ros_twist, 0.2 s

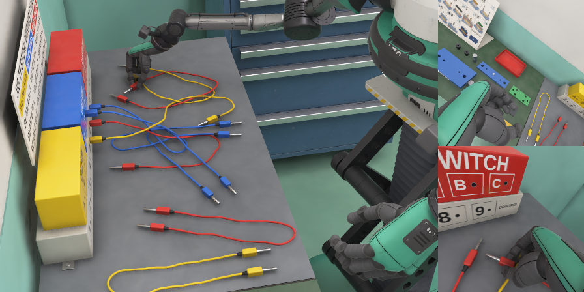R 449 -662 16, 32 20 -93, 45 -89 -3, 3, tips 15 33 125, 16 59 127, 6 44 69, -10 40 60, -21 40 55. L 422 304 318, 14 -81 -57, -81 -42 40, 25, tips 15 -26 124, 21 -67 126, 4 -67 125, -12 -68 122, -27 -69 109. Base. Camera 804 769 939, -30 -72 -62, -91 41 -3

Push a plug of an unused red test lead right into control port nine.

right_twist: {linear: {x: 0.000, y: 0.000, z: 0.000}, angular: {x: 0.00, y: 0.00, z: 0.00}}
right_gripper: {position: 0.006}
right_thumb: {thumb_x: 0.000, thumb_y: -0.013, thumb_z: 0.001}
right_index: {index_x: 0.000, index_y: 0.011, index_z: -0.001}
right_middle: {middle_x: 0.000, middle_y: 0.000, middle_z: 0.000}
right_ring: {ring_x: 0.000, ring_y: 0.000, ring_z: 0.000}
right_little: {little_x: 0.000, little_y: 0.000, little_z: 0.000}
left_twist: {linear: {x: 0.000, y: 0.000, z: 0.000}, angular: {x: 0.00, y: 0.00, z: 0.00}}
left_gripper: {position: 0.026}
left_thumb: {thumb_x: 0.000, thumb_y: 0.000, thumb_z: 0.000}
left_index: {index_x: 0.000, index_y: 0.000, index_z: 0.000}
left_middle: {middle_x: 0.000, middle_y: 0.000, middle_z: 0.000}
left_ring: {ring_x: 0.000, ring_y: 0.000, ring_z: 0.000}
left_little: {little_x: 0.000, little_y: 0.000, little_z: 0.000}
cmd_vel: {linear: {x: 0.000, y: 0.000}, angular: {z: 0.00}}
